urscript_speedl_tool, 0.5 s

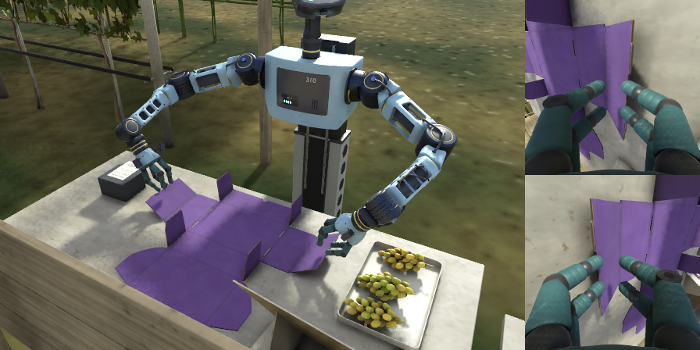R -357 782 1189, 51 80 -32, 69 -60 -41, 18, tips 19 -18 131, 19 16 131, -19 16 131, -19 -18 132. L 175 781 872, -52 80 30, 68 60 -41, 18, tips 19 18 131, 19 -16 131, -19 -16 131, -19 18 131. Base. Camera 856, -1 53 85, 100 1 0

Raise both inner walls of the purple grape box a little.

speedl(in_tool([-0.003, 0.022, -0.005, 0.00, 0.00, 0.00]), a=5) # right
rq_move(233) # right
set_thumb([-0.002, 0.000, 0.000]) # right
set_index([0.000, 0.000, 0.000]) # right
set_middle([0.000, 0.000, 0.000]) # right
set_ring([0.000, 0.001, -0.002]) # right
speedl(in_tool([-0.001, -0.022, -0.003, 0.00, 0.00, 0.00]), a=5) # left
rq_move(232) # left
set_thumb([0.000, -0.002, 0.000]) # left
set_index([0.000, 0.000, 0.000]) # left
set_middle([0.000, 0.000, 0.000]) # left
set_ring([0.000, 0.001, 0.000]) # left
set_base([0.000, 0.000, 0.000])
